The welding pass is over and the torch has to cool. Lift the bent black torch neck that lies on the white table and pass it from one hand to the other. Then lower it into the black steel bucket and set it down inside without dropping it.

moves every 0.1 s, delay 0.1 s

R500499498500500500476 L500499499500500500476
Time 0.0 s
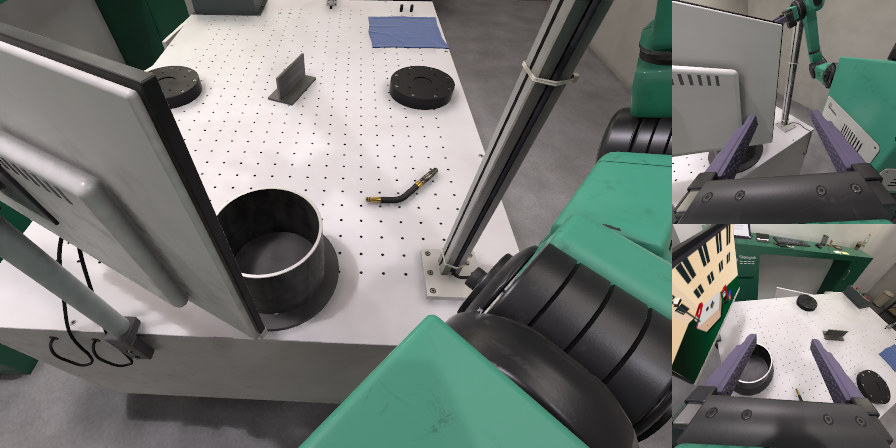C552 R508524347429552548548485587080e582556312 L451561254573510568568479430080e440607176

R496503496501501500500 L503497499498501499500
R488510493503502500500 L506493498495502497500
R480519492504503500500 L510488498492503494500
R474527492504504501500 L512484498489503491500
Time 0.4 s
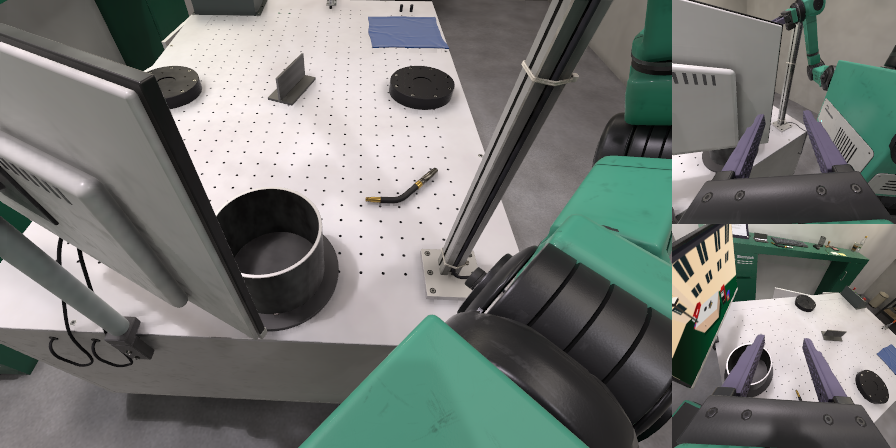C552 R505527346431551551549483585056e582558312 L452559254574511566566473430056e438606176

R472535496504504503500 L515482499488503490500
R473540502503503505500 L517482500487504489500
R476543508501501507500 L518483502486504489500
R480545512500501508500 L517483504486504489500
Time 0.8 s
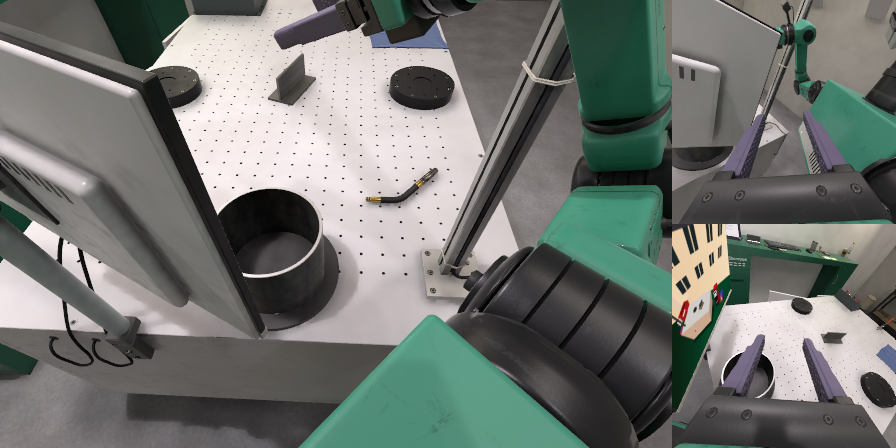C552 R493543346431545557555481581056e581568311 L459552255580511559556450434056e430601176

R484546515500501508500e498543476 L517484505487503488500
R487547516499501508500 L517487506487503487500
R491548517499501508500 L517488507487502487500
R494548518499501509500 L517490508487502488500
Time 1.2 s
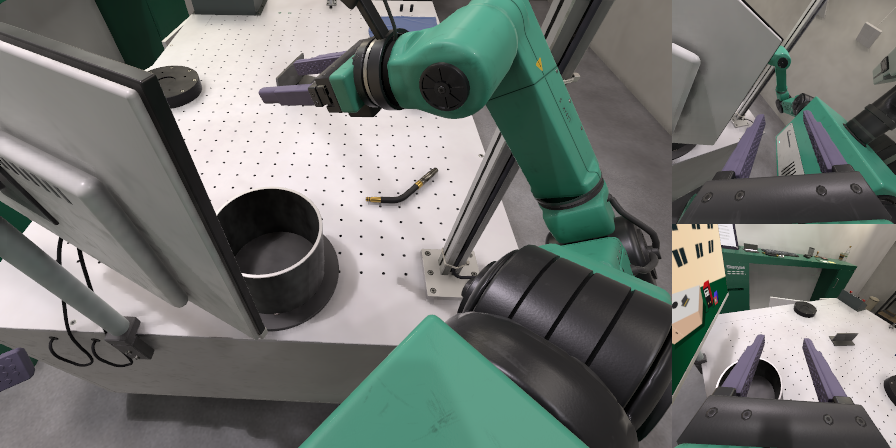C552 R485563352427537557558489581056e580586301 L466546258585509553542428444056e422595178

R498548518499502509500 L517491509488502487500
R502549517500503509500 L516493510488501487500
R505549517500503509500 L516494511487501487500
R508549516500504509500 L516496512487501487500
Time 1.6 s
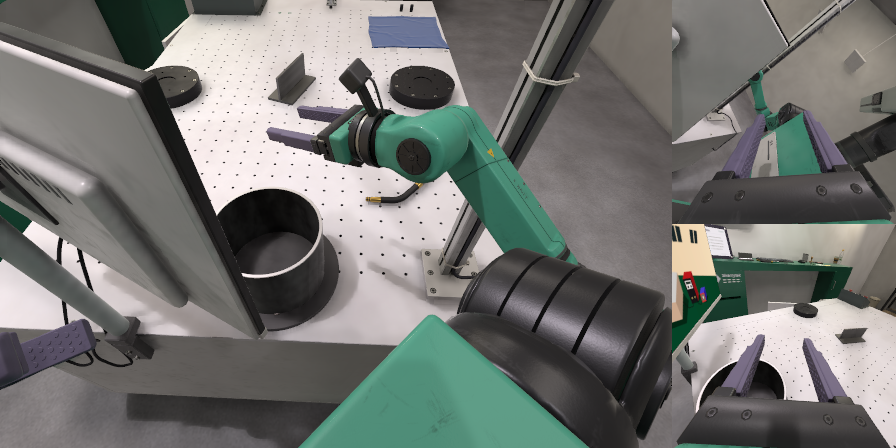C552 R484584360424527559561498579056e578599285 L473542262587502549525412459056e418591180

R512548516499506509500 L516498513487501487500
R515546517499508509500e497506480 L516499514487501487500
R517542518498510509500e493507483 L517500514487500488500
R519537518497513509500 L517501515487500488500
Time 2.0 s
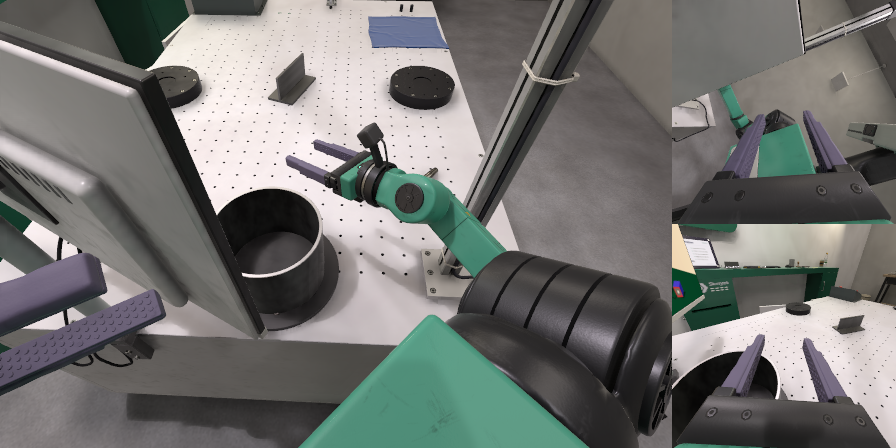C552 R489604368427518566568508573056e577604273 L480542269588495547506403478056e416590185

R520531516496514509500 L517502514487500488500
R520527515496515509500 L517504514487500488500
R520522515496515510500 L518506514487499488500
R519519514495515510500 L518507514486499488500
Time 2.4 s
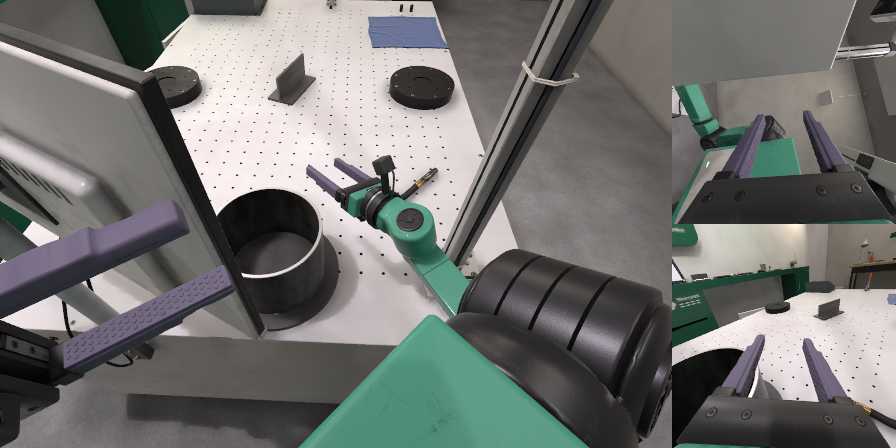C552 R497618376440514579579523557056e567610265 L488543276587488549488401498056e416591190

R519517515495515510500 L518507513486498488500
R519515515494515510500 L518509513486498488500
R519515515493514510500 L518510511486498489500
R519515516493514510500 L518511510486498489500
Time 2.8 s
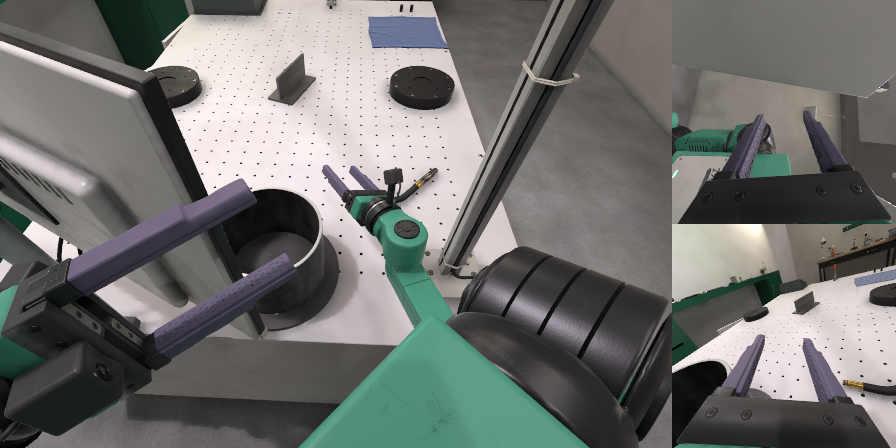C552 R506626383458514590585541534056e552615261 L496548283583483554468408521056e417594195

R521517517493515509500 L517512510486498489500
R522519518492515508500 L515512509486497489500
R523521519490514506500 L513513507485497490500
R526524519489513504500 L513514506485498490500
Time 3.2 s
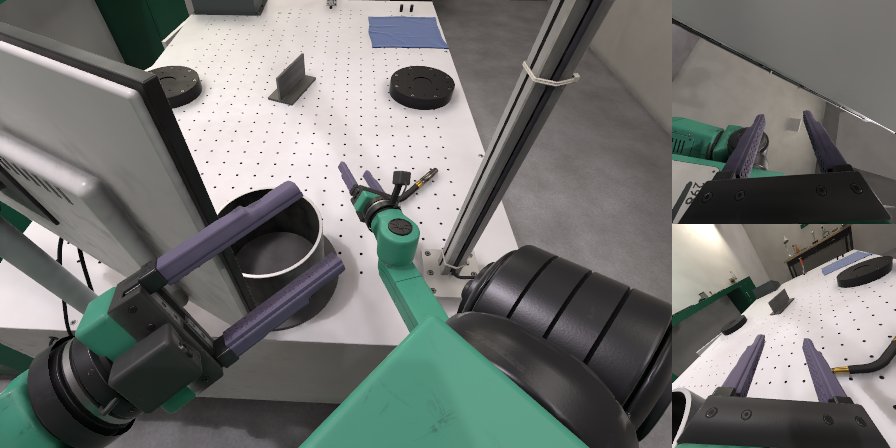C552 R514633391473519594584553513056e551616264 L502553287578482560453419536056e418594198

R527526518488512502500 L512515505486498489500
R523523516488510500500 L510515505486497489500
R521520514487509498500 L509514505486498489500
R520517512486509497500 L509513505486499489500
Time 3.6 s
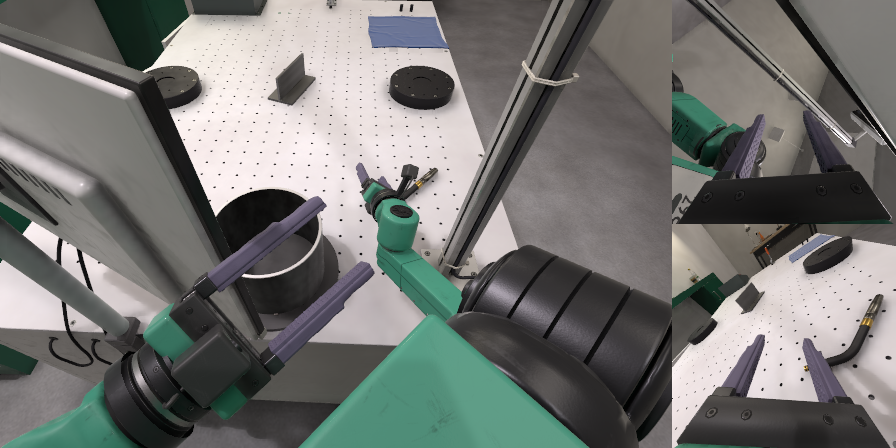C552 R526645400490537592583554487056e563611280 L507560290572483567438440551056e416593201

R519515511484509496500 L510512507485499489500
R519513509484508495500 L511511510485498489500e494487524
R518510506484508495500 L512511515486498489500e498489529
R517507504484509495500 L512510519486497489500e502490532
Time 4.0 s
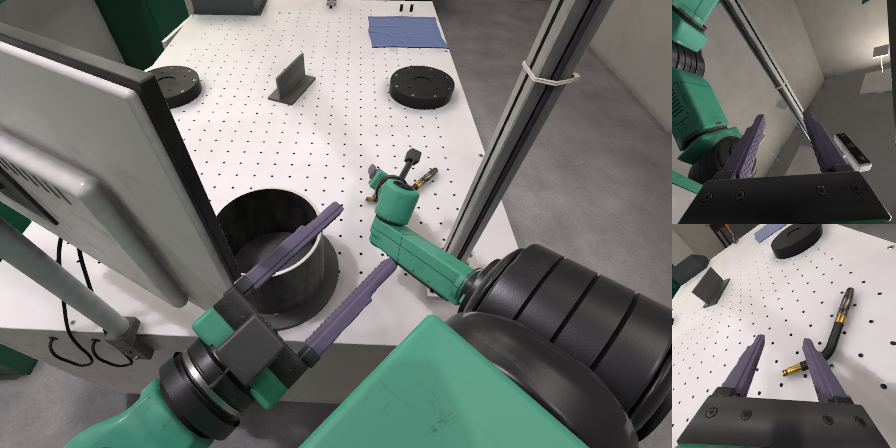C552 R533650404503555583583545468056e565606289 L511564294568485571430461559056e415590207

R516505502484509494500 L512508521485496490500e505490533
R516503499484509493500 L510508523484495491500e507490533
R516501497484509493500 L507507524485494492500
R516500496485509493500 L505505525485493493500
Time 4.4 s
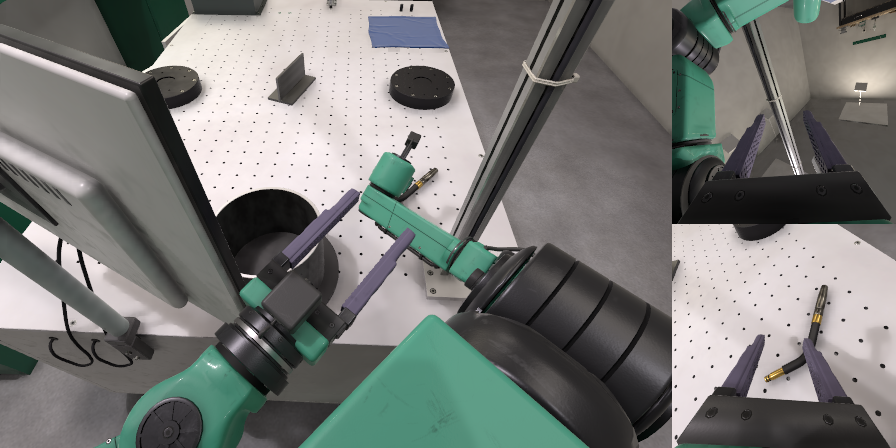C552 R540653405519572567581527448056e563602298 L516569304562491578422486561056e416586221

R516499495486508493500 L501503524486492493500
R515499494487508493500 L498502522487491494500
R513499493490507494500 L496501518489492495500
R510499494492506495500 L496500513492494497500
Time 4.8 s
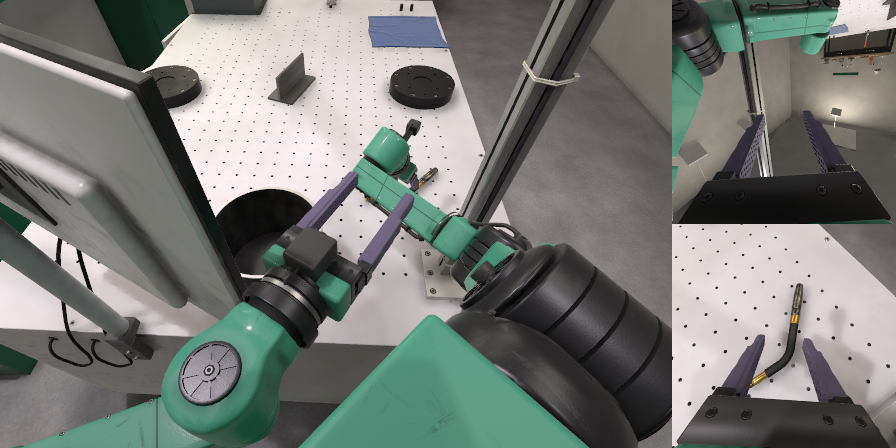C552 R548654403535581547576505435056e556599307 L516571316551503586414508551056e421582233

R507499496495504497500 L497499507495496498500
hold
hold
hold
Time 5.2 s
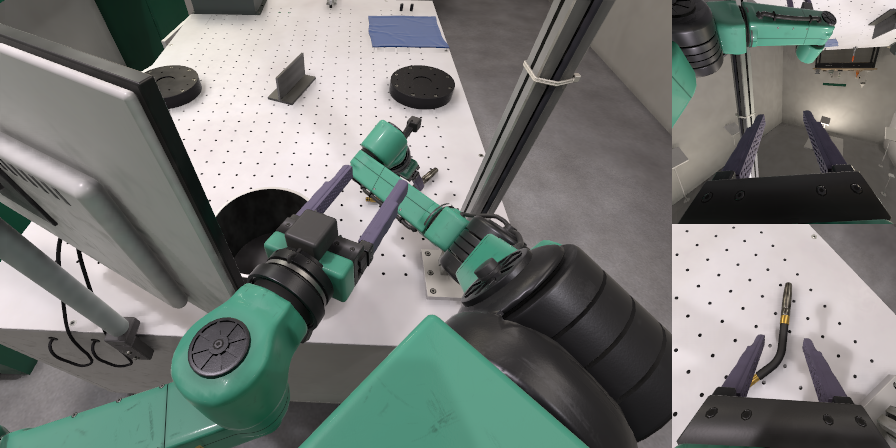C552 R549654402539582542573500432056e554598309 L515571318548506587413512547056e422581235

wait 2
R500498498 L500499497
hold
R500498498
R500498498
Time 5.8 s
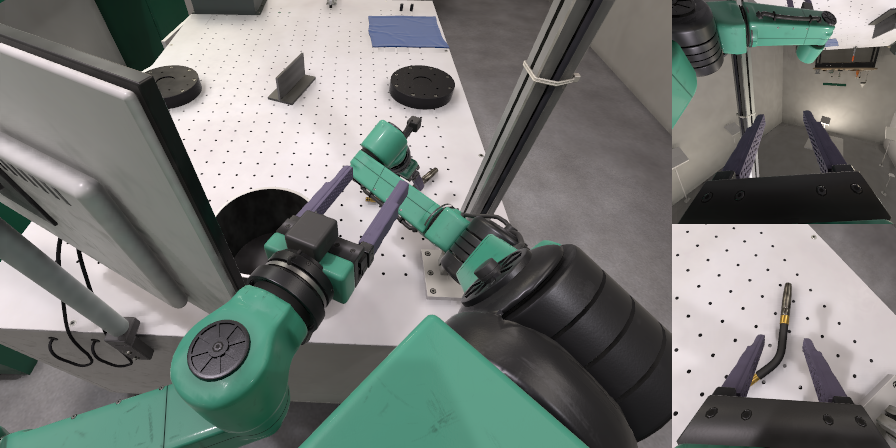C552 R549654402539582542573500432056e554598309 L515571318548506587413511547056e422581235

hold
R500500499500500500494
R502506502
R503511504
R504515506500501500500
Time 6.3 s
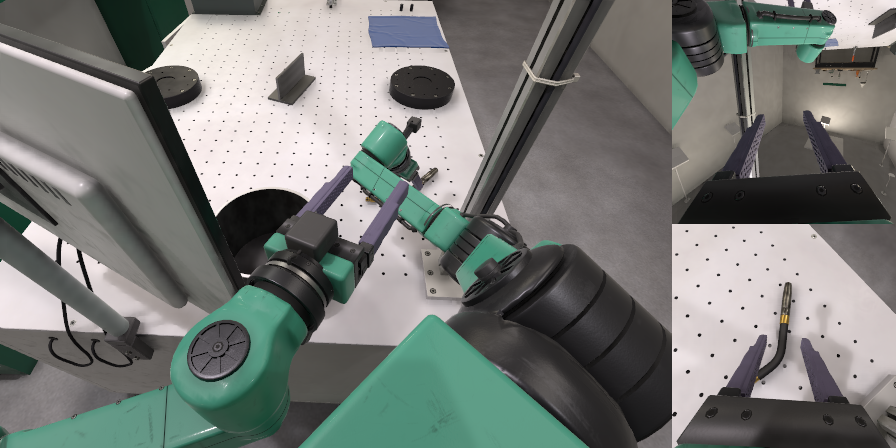C552 R550655402539582542573500432050e553598309 L515571318548506587413511547056e422581235

R505516506
R505515505 L500499498
R504514504501501500500
R504513503
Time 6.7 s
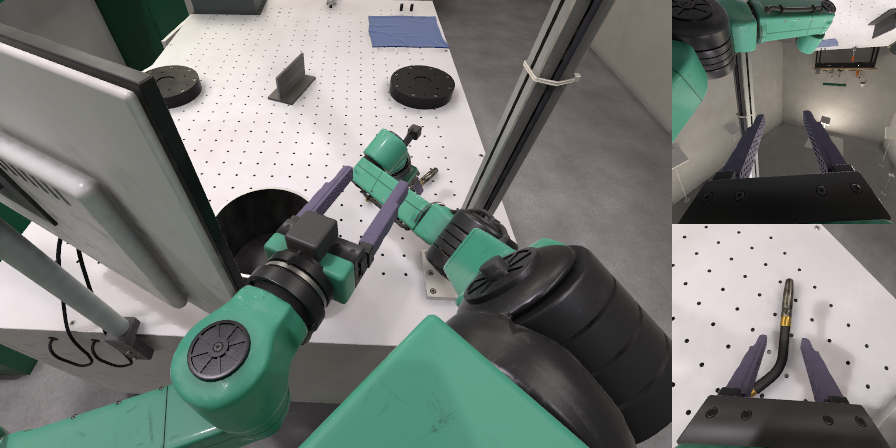C552 R552663406540582541572500431050e547597312 L515571318548506587413512547056e422581235

R504512502
R503509500
R502505499
R502502499
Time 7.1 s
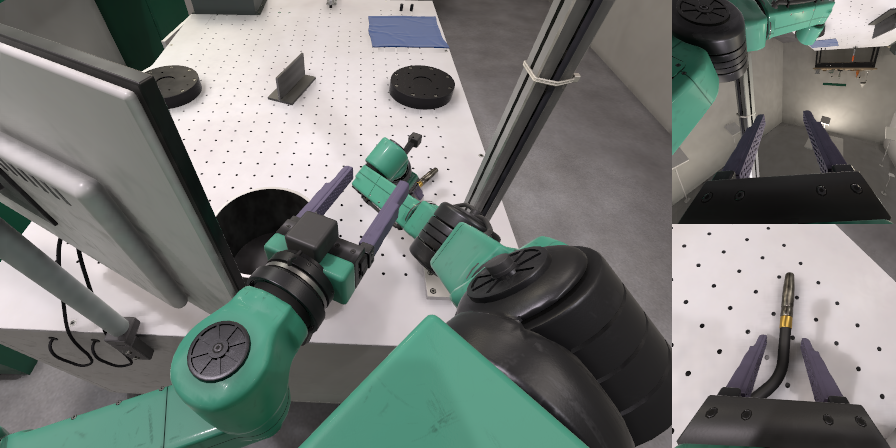C552 R553668407540582541572500430050e543596313 L515571318548506587413512547056e422581235

hold
hold
R502501499500501500460
R502501499500501500460 Le499496501
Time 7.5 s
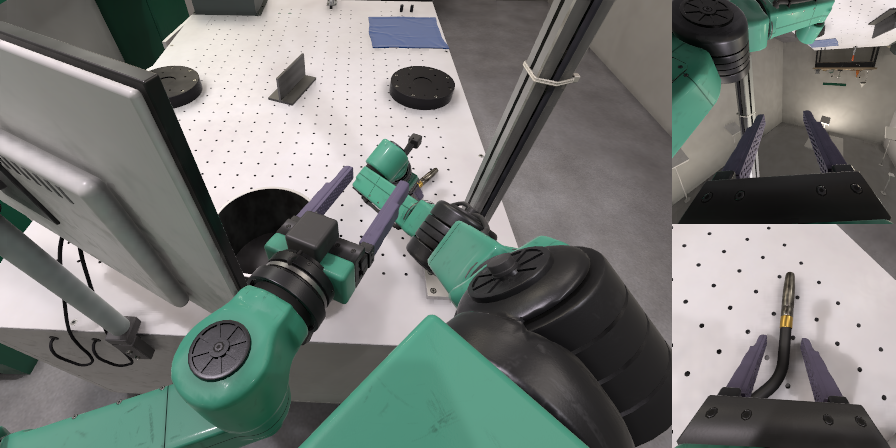C552 R554668407540582541572500431050e543596314 L516571318548506587413511547056e422581235

R501501499500500500460
R501501499500500500469
hold
hold
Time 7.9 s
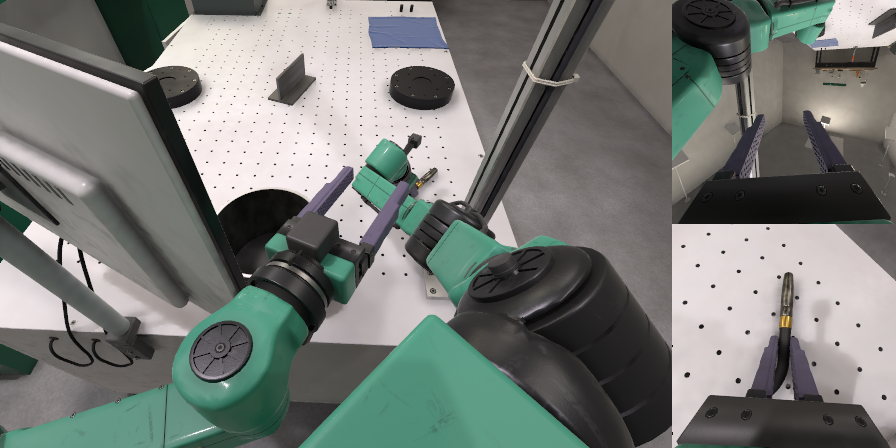C552 R554668407540582541571500430017e542595314 L516571318548506587413511547056e422580235

hold
hold
hold
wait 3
R501494498
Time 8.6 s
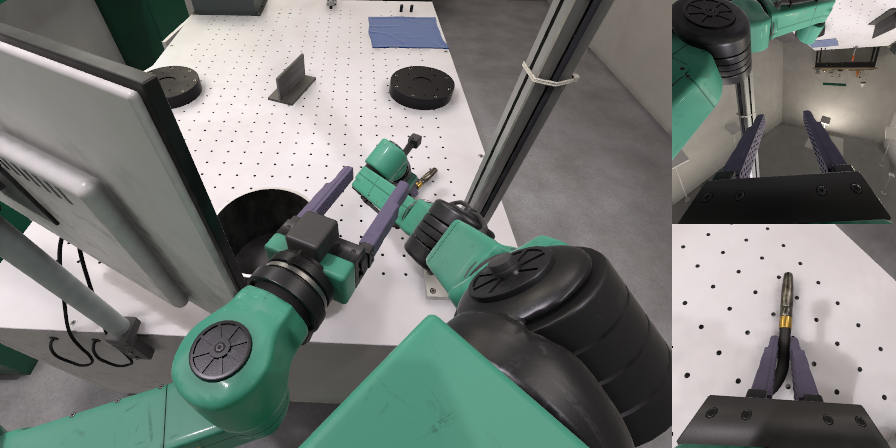C552 R554668407540582541571500430017e542595314 L516571318548506587413511547056e422580235

R501486497
R496476497501499501500
R488473495502497504500
R478476496505494508500
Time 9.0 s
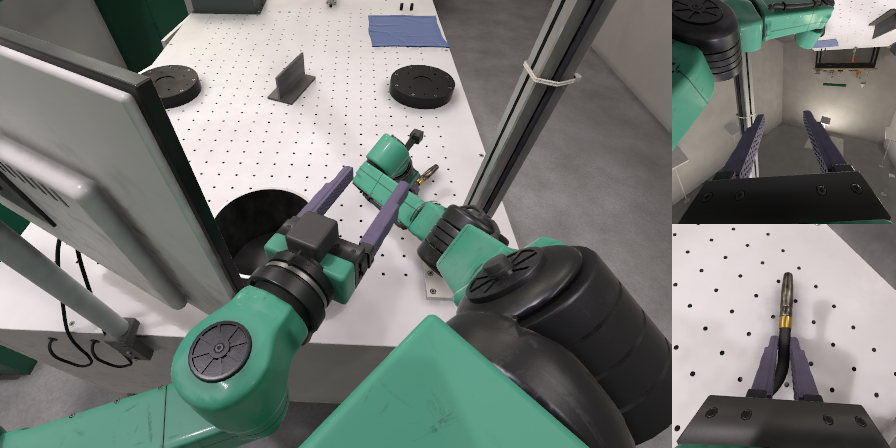C552 R553664406539582541572500430017e547597311 L515571317548507587413512547056e422580234

R471482497507491511500
R469487496507490513500 L500499499
R469490495507490515500 L500499500
R471491493506490515500 L499500503498498499500
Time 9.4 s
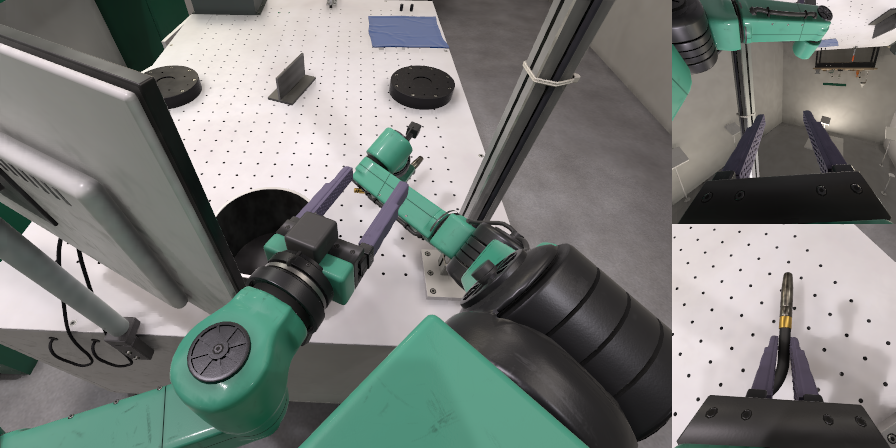C552 R542657405522583552578517440017e557599306 L515571318548506587413512547056e422580235

R472491490505490515500 L496501506496496498500
R474489487504491516500 L494501510494494498500
R476487484502491516500e514504484 L492502512492493497500
R477483481500490516500e514502484 L491502512491492496500
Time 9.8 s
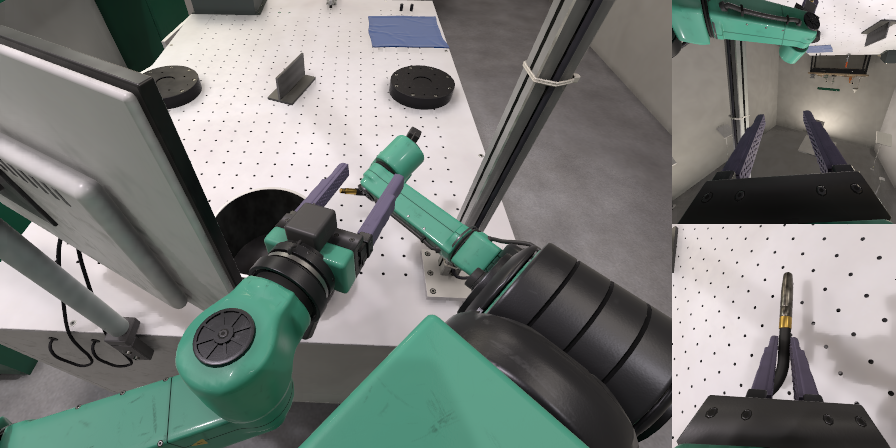C552 R530654401495581558579539453017e564601299 L514571321544510589411516542056e423579237

R477481478499490516500 L490502511490491496500
R478477474497490516500 L490502508489491496500
R478475469495490515500 L490502506488491496500
R478473464492490513500 L490503504488491496500e505491509
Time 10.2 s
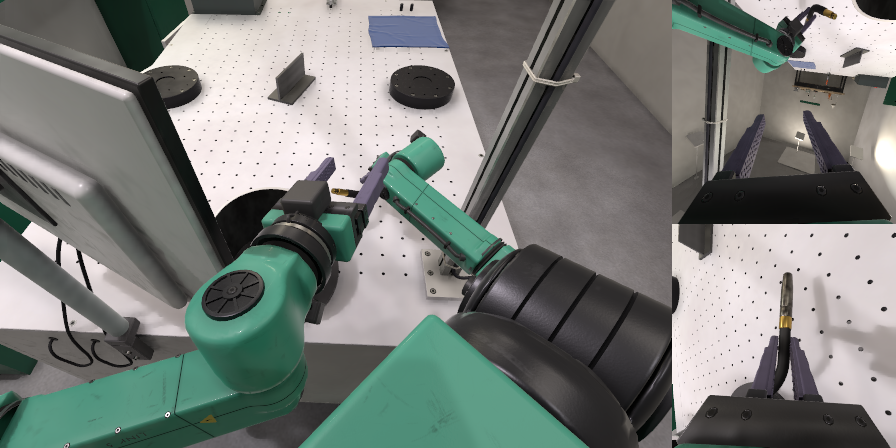C552 R521647392468578554574556463017e571601292 L510572326534522592408527527056e425577241

R479473460490490511500 L490504502489492496500e505491508
R480474457488490510500 L490504500489492496500
R481475455486490508500 L491505498488492496500
R484474455485490507500 L492505496488492496500
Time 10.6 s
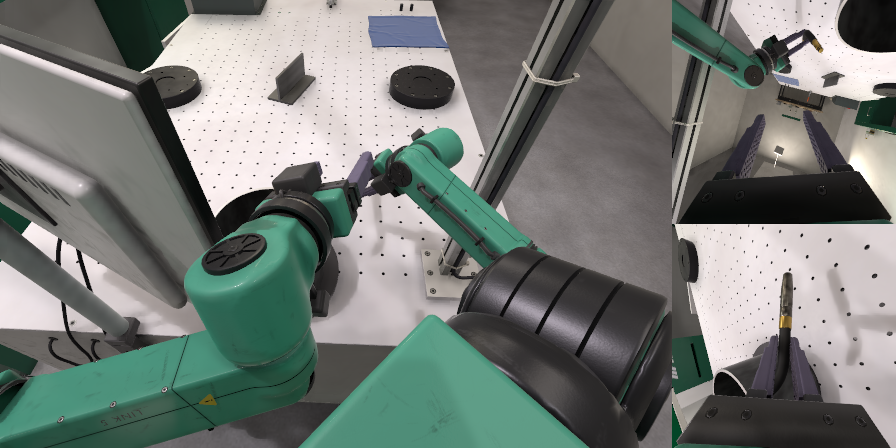C552 R512637375448577536569563465017e577599287 L505575328524536590407536510056e427574244

R487473455484490506500 L492506494488492497500
R491473455484491505500 L492507493487493497500
R494473456484492503500 L493507491488493496500
R496474459484492503500 L495507490489494497500
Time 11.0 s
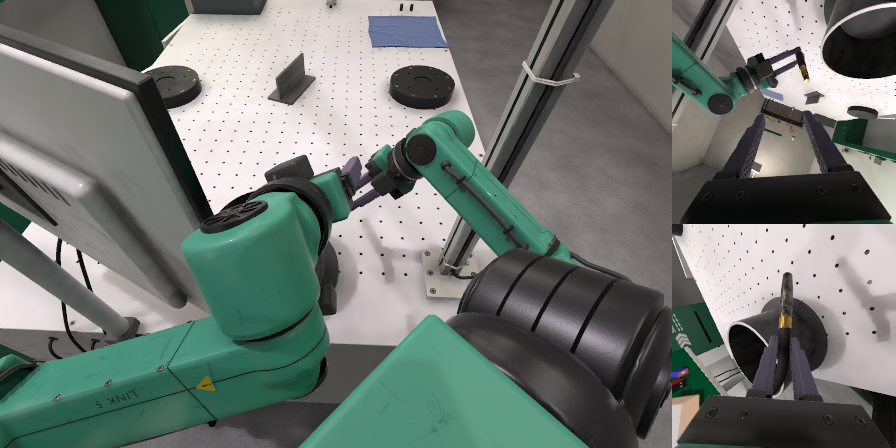C552 R507626357438578511569560460017e579597287 L502578327517551584410542493056e429573246

R497475464485493503500 L497506489490495498500
R499479471488494502500 L498504490492496498500
R501484478491495501500 L500503491494498499500
R500491488495497501500 L500501495497499499500
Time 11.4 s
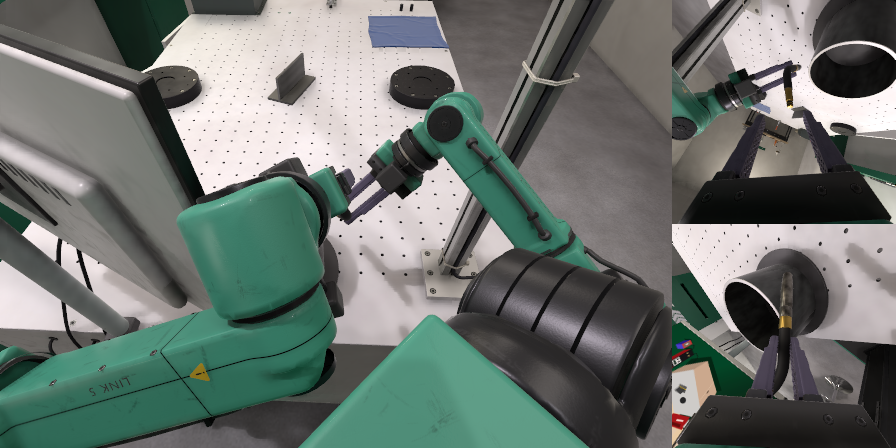C552 R506617342436576488572553455017e580596288 L501580323513562577413544480056e431573248

L500500497
R500498498
hold
L500500500500500500494
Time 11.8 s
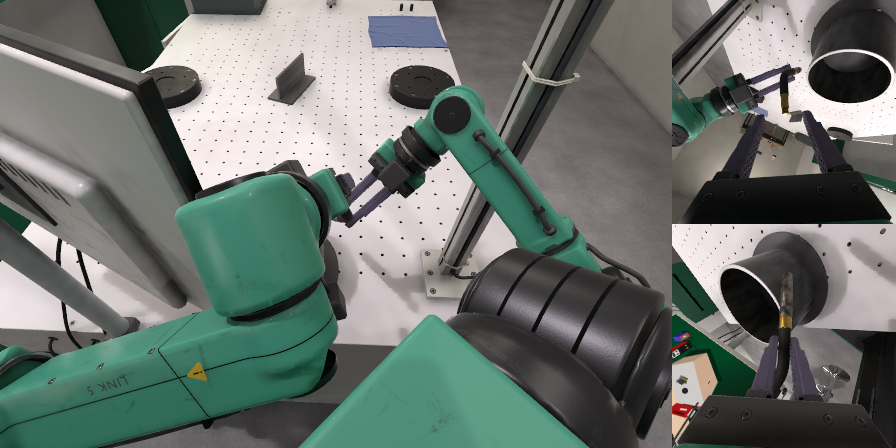C552 R506615339436575483572552454017e580595288 L501581322513564576413544477056e432573248

L501505506
L503511513500500501500e504499503
L504516517e506500504
L505519518501500501500e507503503
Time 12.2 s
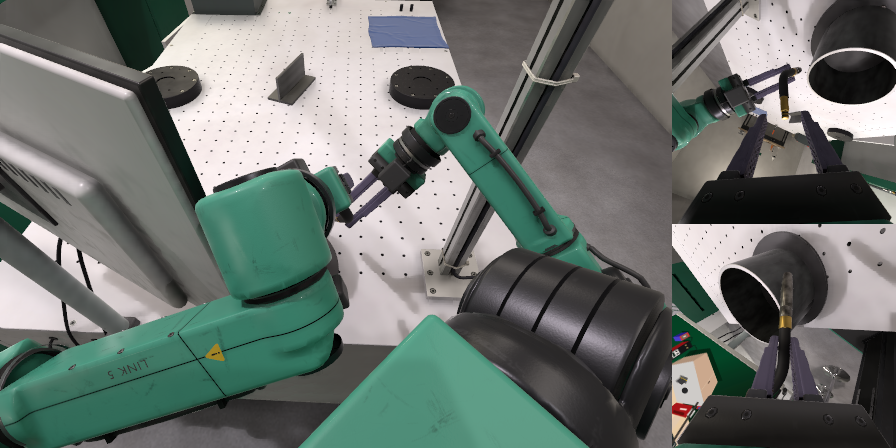C552 R506615339436575483572552454017e580595288 L501585327512565575413543477050e433573249

L504518514502499500500
L503514508503499500500
L502507503
hold
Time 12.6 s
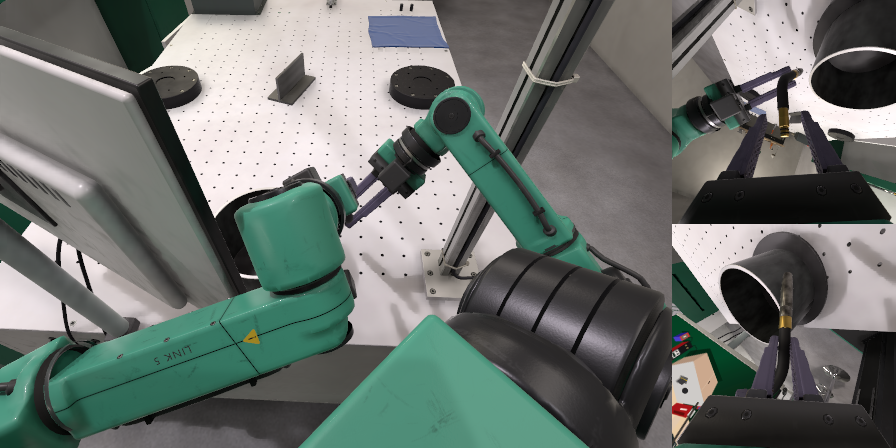C552 R506615339436575483572552454017e580595288 L503592332511563577413543477050e435575249

L500499498
L500499498500500500460
L500499498500500500460
L500499498501500500460
hold
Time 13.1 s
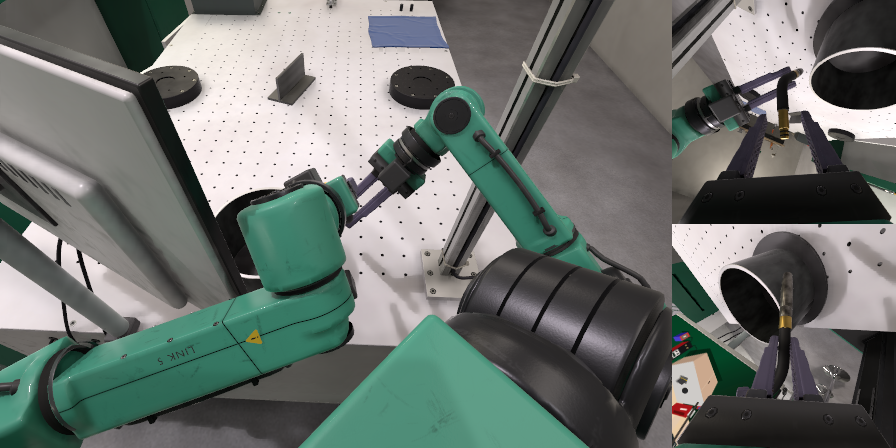C552 R506615339436575483572552454017e580595288 L503592332511563577413543477050e435575249

hold
hold
L500499499500500500464
hold
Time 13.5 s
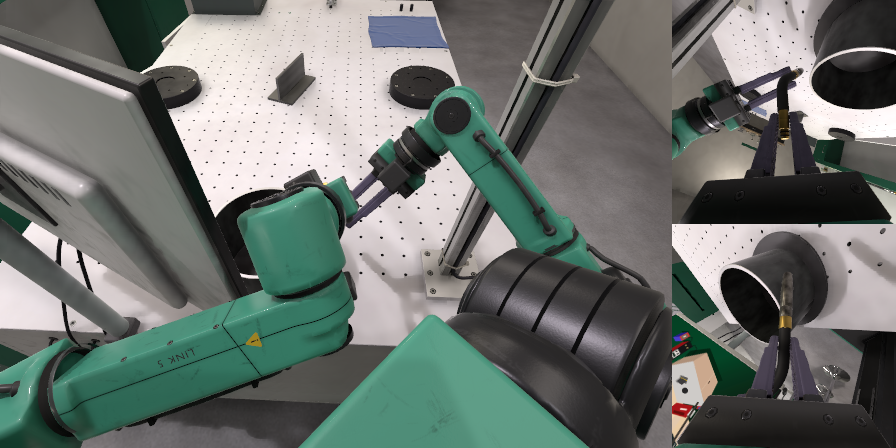C552 R506615339436575483572552454017e580595288 L503592332511562577413543477015e435576249

hold
L500499498
hold
hold
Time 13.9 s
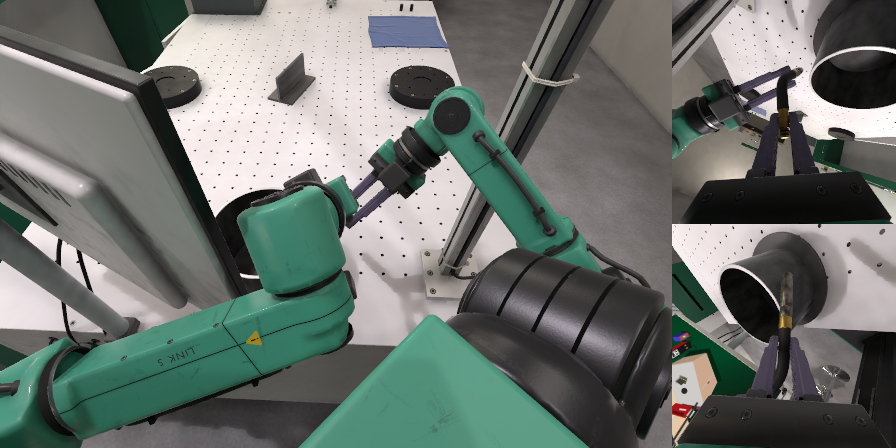C552 R506615339436575483573551454017e580595288 L503592333511562577413543477014e435575249

hold
hold
R500498499500500500533
hold
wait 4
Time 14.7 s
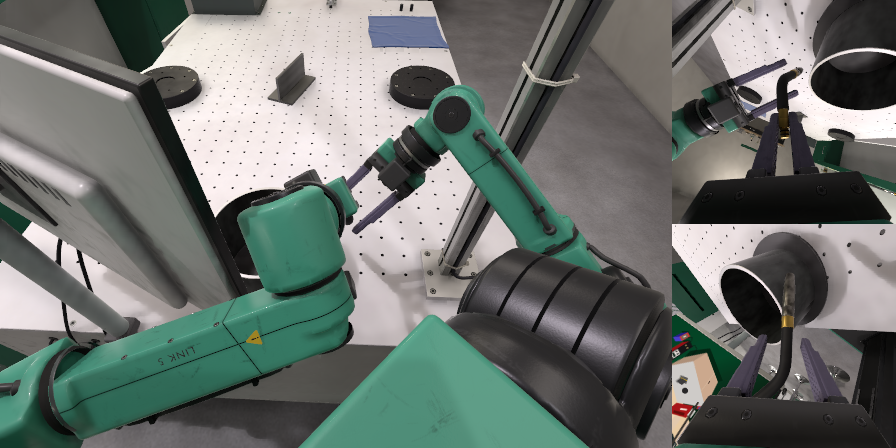C552 R506615339436575483573551454050e580595288 L503593333511563577413543477014e435575249

hold
hold
R502495499500500499500
R507487500500500497500
R511479502502500494500
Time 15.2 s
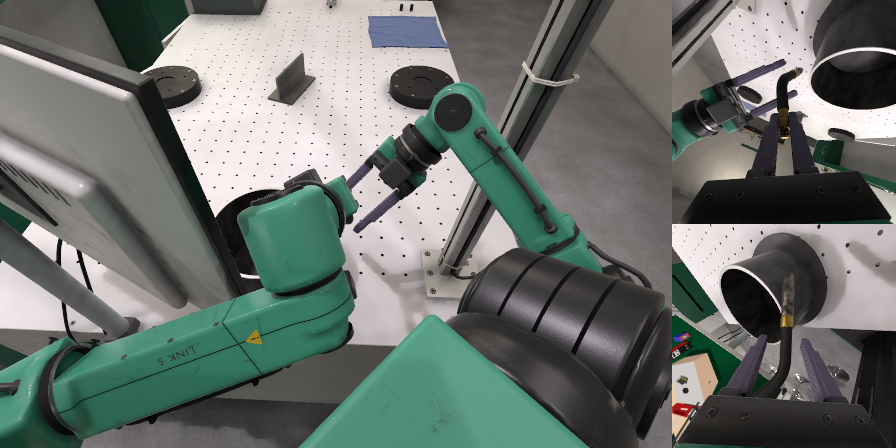C552 R507613339438576483573550454050e580594290 L503593333511563577413543477014e435575249

R513473503504501491500e508483513
R510473504507502491500e510479513
R504476506511501492500
R501479510513501493500
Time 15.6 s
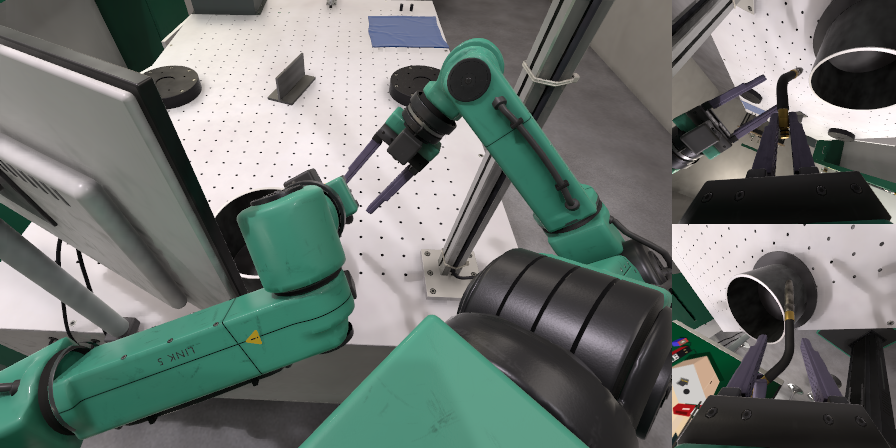C552 R511603342446584491578545457050e583589293 L503593333511563577413543477014e435575249

R503482514513501494500
R506484515511501495500
R507487513509500497500
R505491509506500498500
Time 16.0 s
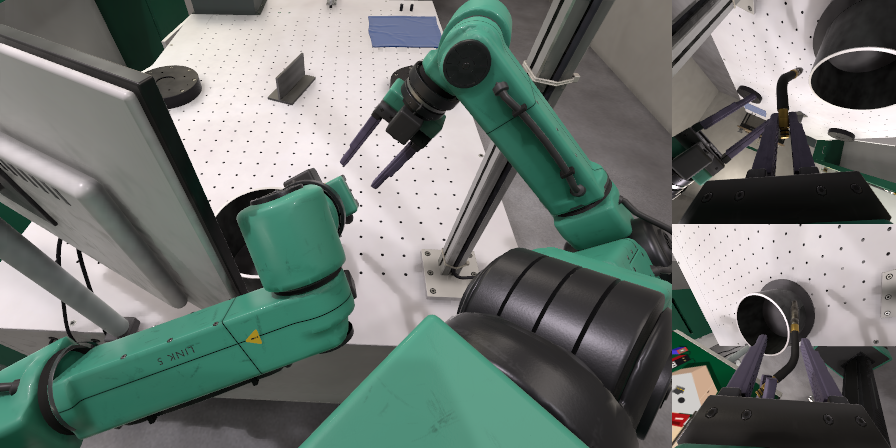C552 R513596348454588507581546464050e584584298 L503592333511563577413543477014e435575249

R502495503
hold
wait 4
R500500498
hold
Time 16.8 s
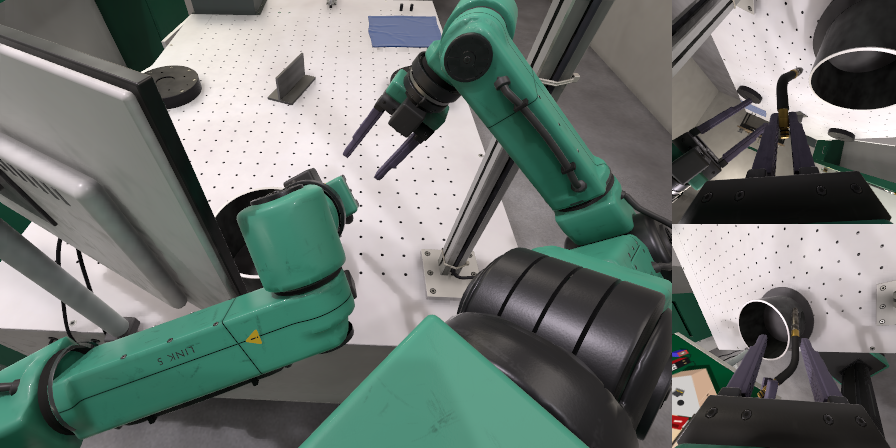C552 R514594350455588510582546466050e584583299 L503592333511563577413543477014e435575249

R500499498
hold
hold
L497489499503501502500
L494480501506501505500
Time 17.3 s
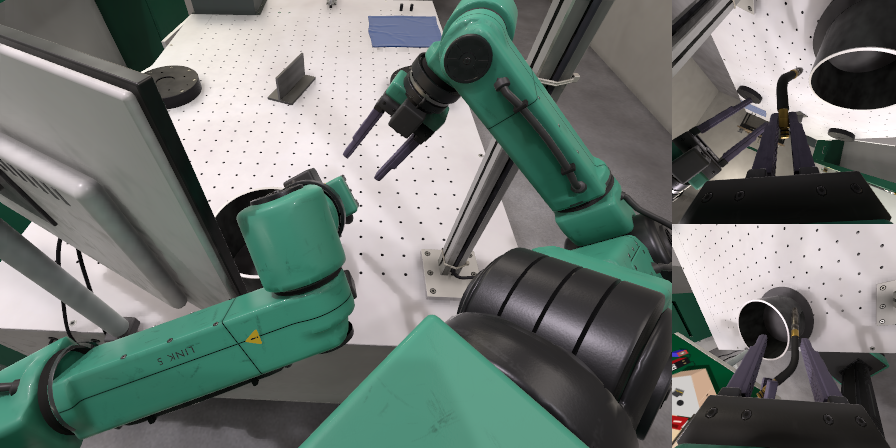C552 R514594350455588510582546465050e584583298 L502591333511562578412542478014e435575249

L488478501508501508500
L483483500509500511500
L478501499506499514500e491492497
L476522498502497515500e493496497
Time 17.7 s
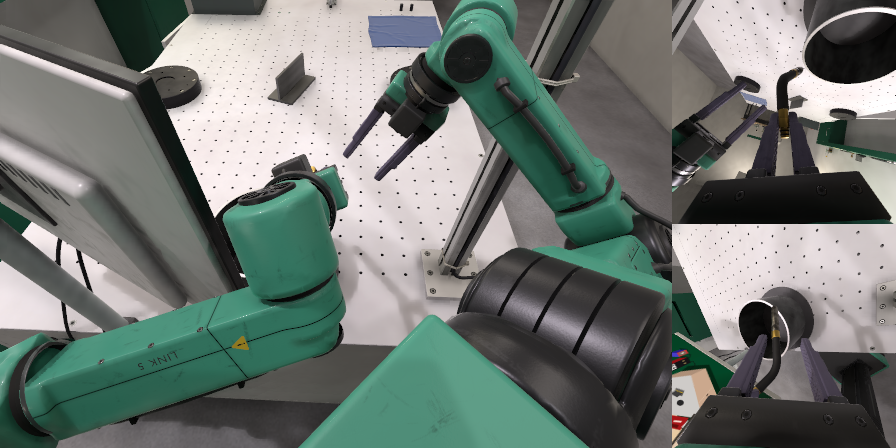C552 R514594350455588510582546466050e584583298 L497585333503555584407532482014e433572249

L478538497497496514500e498503498
L483546497494496512500e504507500
L487549496492497510500e507509501
L489548495492497509500e508510501
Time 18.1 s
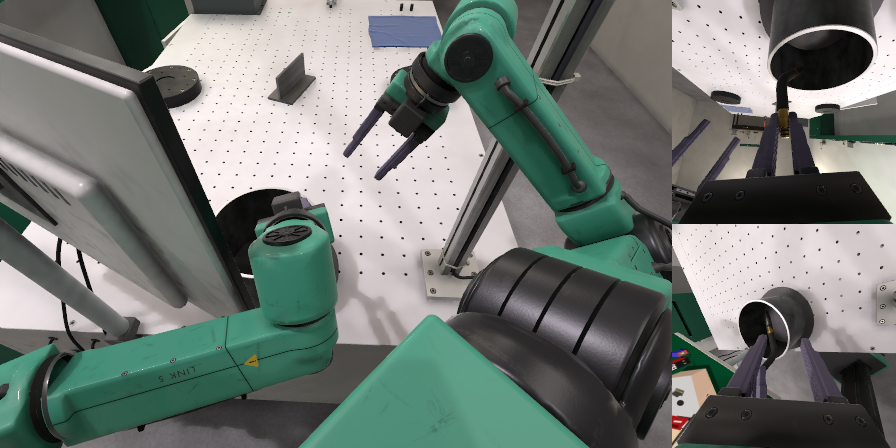C552 R514594350455588510582546465050e584583298 L487606333485560579404509475014e433573248

L491540494493497507500e508510501
L494532494494497504500e508509501
L497524494496498502500e506506501
L500517495498499501500e504504501
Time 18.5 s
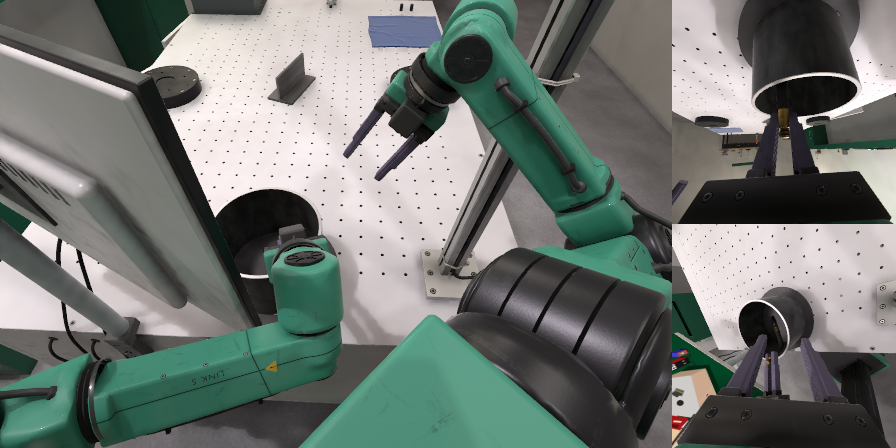C552 R514595350455589510582546465050e584583298 L485621331478566572404500471014e436577248

L501512497
L500509498
L500505498
hold
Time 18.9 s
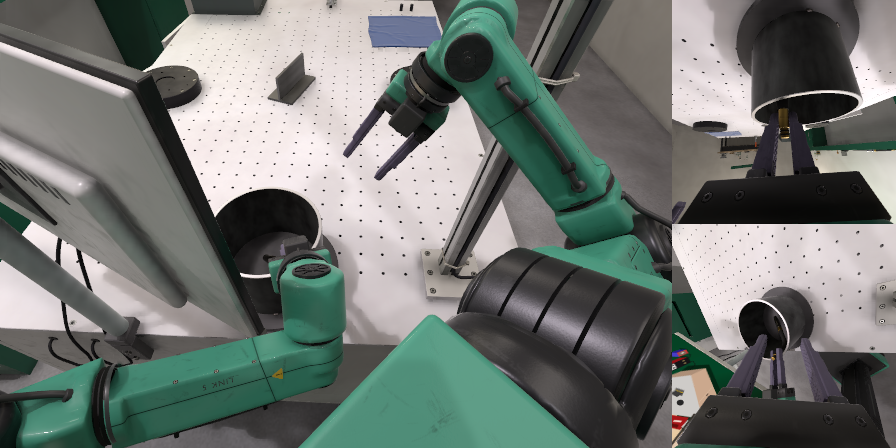C552 R514594350455588510582546466050e583583299 L485625331477565572404499470014e436578249

hold
hold
L499503500499500499524
R500499499
L499502499
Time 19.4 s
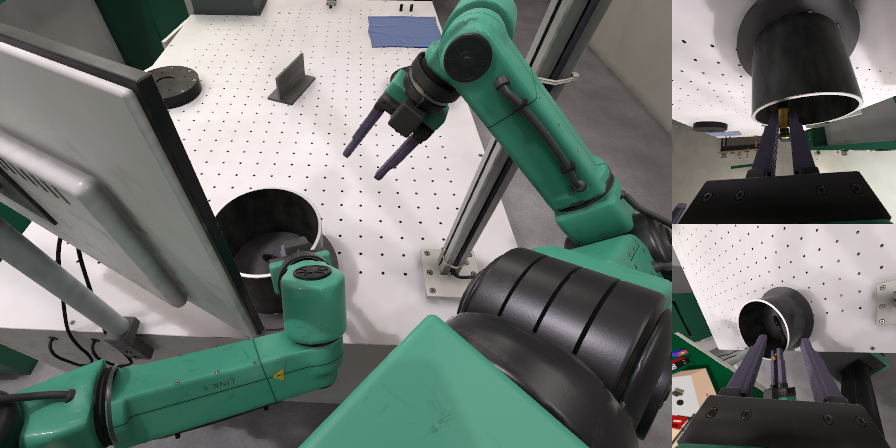C552 R514594350455588510582546466050e583583299 L485625331477565572404499470025e436579249

hold
hold
hold
hold
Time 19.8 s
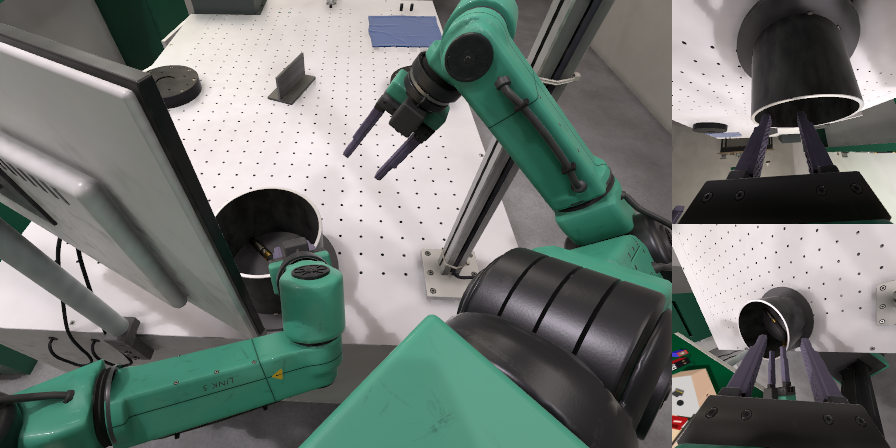C552 R514594350455588510582546466050e584583299 L485626331477566572404499471038e436579248

hold
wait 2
L500494495
L502487487499500500500
L502477486
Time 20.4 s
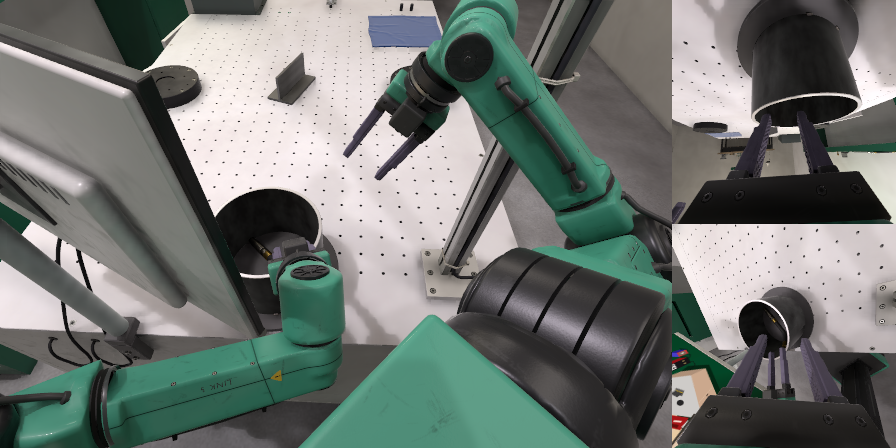C552 R514594350455588510582546465050e584583299 L485624330478566572404499471038e436579248

L500468493499500499500
L499461502501499499500e497485504
L499457509505499499500e499483506
L500459511506499499500
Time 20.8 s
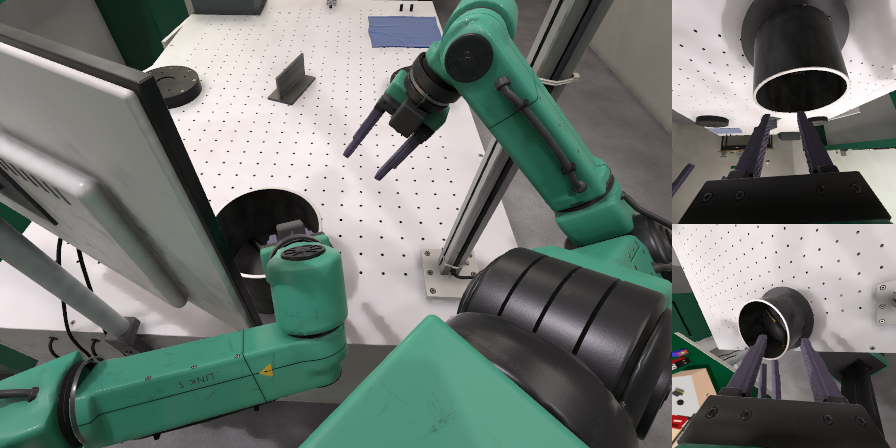C552 R514594350455588510582546466050e584583299 L485610328478566572405501470038e434575249

L501466507506499499500
L501477503
L500489501502500500500
hold
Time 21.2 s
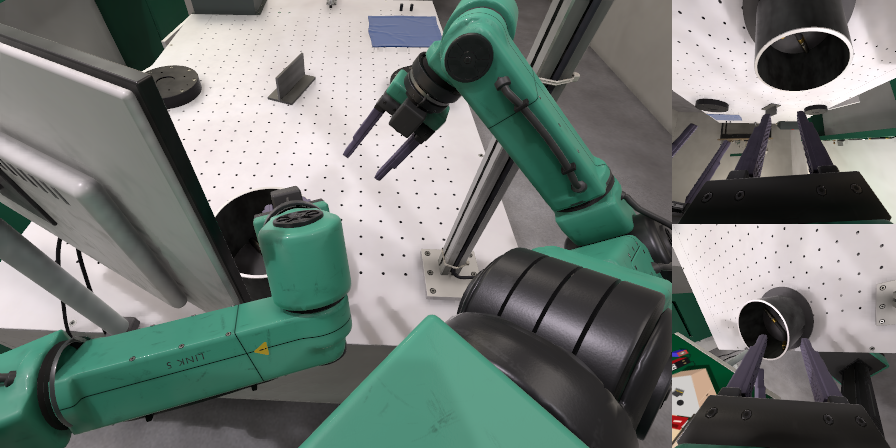C552 R514594350455588510582546465050e584583299 L485598332478561576405504470038e434570250

hold
hold
hold
hold
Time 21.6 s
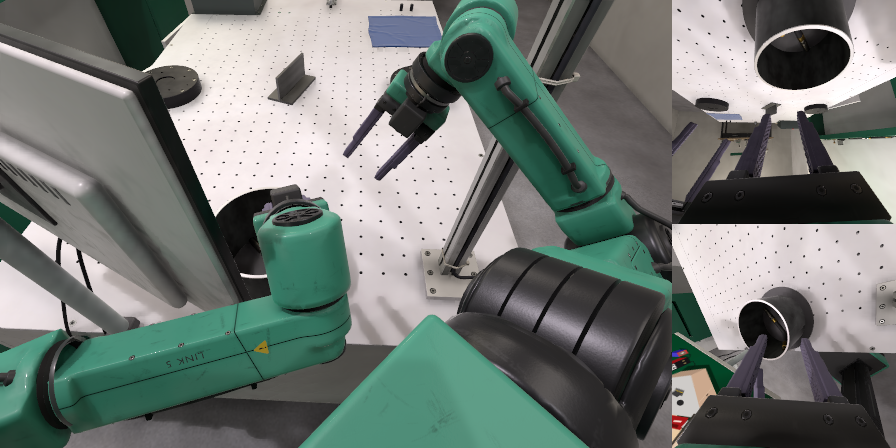C552 R514594350455588510582546466050e584583299 L485598332478561576405504470038e434570250

hold
hold
hold
